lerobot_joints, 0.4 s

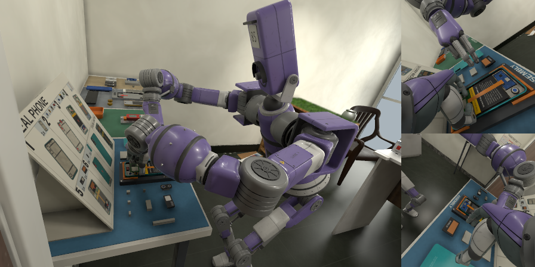R joints 114 43 -62 97 101 -89 -36, 511 -124 66, 0 -16 -99, 0 99 -16, 74, tips 15 3 124, 24 91 125, 6 91 125, -10 40 66. L joints 121 28 -83 79 110 -63 -40, 574 -4 16, 0 -3 -100, -7 100 -3, 10, tips 18 -29 106, 18 -65 108, 6 -43 74, -10 -40 65. Torso joints 290. Base. Camera 643 568 442, -38 -82 -42, -93 34 17
{"right_j1.pos": 114.2, "right_j2.pos": 43.2, "right_j3.pos": -61.9, "right_j4.pos": 97.0, "right_j5.pos": 101.3, "right_j6.pos": -88.8, "right_j7.pos": -36.0, "right_grip.pos": 77, "right_thumb_x.pos": 15.0, "right_thumb_y.pos": 2.7, "right_thumb_z.pos": 124.2, "right_index_x.pos": 23.9, "right_index_y.pos": 91.2, "right_index_z.pos": 125.3, "right_middle_x.pos": 6.2, "right_middle_y.pos": 91.2, "right_middle_z.pos": 125.0, "right_ring_x.pos": -9.8, "right_ring_y.pos": 39.9, "right_ring_z.pos": 65.9, "left_j1.pos": 121.2, "left_j2.pos": 27.8, "left_j3.pos": -83.3, "left_j4.pos": 79.2, "left_j5.pos": 109.6, "left_j6.pos": -62.9, "left_j7.pos": -40.2, "left_grip.pos": 10, "left_thumb_x.pos": 17.8, "left_thumb_y.pos": -29.1, "left_thumb_z.pos": 106.3, "left_index_x.pos": 17.5, "left_index_y.pos": -64.8, "left_index_z.pos": 107.9, "left_middle_x.pos": 6.3, "left_middle_y.pos": -43.3, "left_middle_z.pos": 73.5, "left_ring_x.pos": -9.7, "left_ring_y.pos": -40.1, "left_ring_z.pos": 65.3, "t1.pos": 289.8, "forward.pos": 0.0, "left.pos": 0.0, "turn_left.pos": 0.0}

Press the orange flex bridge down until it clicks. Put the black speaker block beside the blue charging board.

{"right_j1.pos": 114.5, "right_j2.pos": 41.3, "right_j3.pos": -62.3, "right_j4.pos": 96.4, "right_j5.pos": 100.5, "right_j6.pos": -88.5, "right_j7.pos": -34.9, "right_grip.pos": 76, "right_thumb_x.pos": 15.1, "right_thumb_y.pos": 2.8, "right_thumb_z.pos": 124.2, "right_index_x.pos": 23.7, "right_index_y.pos": 91.7, "right_index_z.pos": 125.3, "right_middle_x.pos": 6.4, "right_middle_y.pos": 91.6, "right_middle_z.pos": 125.4, "right_ring_x.pos": -9.8, "right_ring_y.pos": 40.1, "right_ring_z.pos": 65.2, "left_j1.pos": 121.7, "left_j2.pos": 33.4, "left_j3.pos": -81.6, "left_j4.pos": 84.3, "left_j5.pos": 110.4, "left_j6.pos": -64.9, "left_j7.pos": -39.8, "left_grip.pos": 24, "left_thumb_x.pos": 15.8, "left_thumb_y.pos": -18.1, "left_thumb_z.pos": 108.0, "left_index_x.pos": 16.0, "left_index_y.pos": -75.6, "left_index_z.pos": 107.9, "left_middle_x.pos": 6.2, "left_middle_y.pos": -43.5, "left_middle_z.pos": 73.8, "left_ring_x.pos": -9.7, "left_ring_y.pos": -40.1, "left_ring_z.pos": 65.2, "t1.pos": 289.8, "forward.pos": 0.0, "left.pos": 0.0, "turn_left.pos": 0.0}
